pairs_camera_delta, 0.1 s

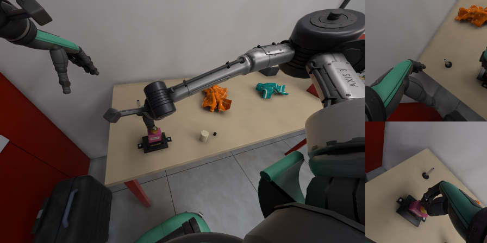R -119 23 461, -6 69 72, -43 -67 60, 0, tips 23 51 119, 23 57 125, 5 54 123, -10 43 56, -22 41 51. L -309 -129 374, -7 69 72, -16 71 -69, 96, tips 15 12 123, 21 -106 124, 4 -106 125, -13 -107 122, -28 -104 102. Camera 457, 6 -69 -72

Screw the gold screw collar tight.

R: position x=-8 y=-2 z=-3 rotation rx=-0.1 ry=+0.1 rz=-0.1 grip=+25 thumb thumb_x=-8 thumb_y=-27 thumb_z=+6 index index_x=+1 index_y=+11 index_z=+0 middle middle_x=+1 middle_y=+15 middle_z=+2 ring ring_x=+0 ring_y=-3 ring_z=+5 little little_x=+0 little_y=-2 little_z=+6 | L: position x=+1 y=+0 z=-1 rotation rx=+0.1 ry=+0.0 rz=+0.0
